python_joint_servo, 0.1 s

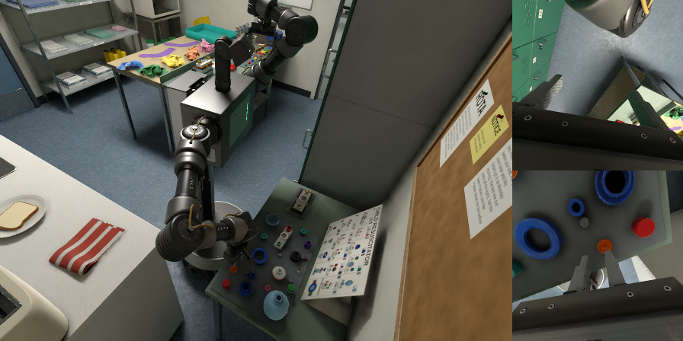R joints 90 70 -124 128 -62 -20 -17, 319 -422 803, 0 0 -100, -34 -94 0, 25. L joints 140 -10 15 127 82 81 -162, 75 379 1361, -6 14 -99, -99 -12 4, 110. Torso joints 730. Base. Camera 484 -893 1807, -19 69 -69, 93 35 9
right.servo_j([1.563, 1.221, -2.158, 2.230, -1.082, -0.351, -0.302])
right.gripper.move(0.025)
left.servo_j([2.438, -0.183, 0.270, 2.213, 1.436, 1.411, -2.832])
left.gripper.move(0.110)
torso.move(0.730)
base.move(0.000, 0.000, 0.000)

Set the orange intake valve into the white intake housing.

right.servo_j([1.541, 1.260, -2.161, 2.200, -1.054, -0.355, -0.378])
left.servo_j([2.437, -0.184, 0.274, 2.213, 1.438, 1.410, -2.827])
base.move(0.000, 0.000, 0.001)
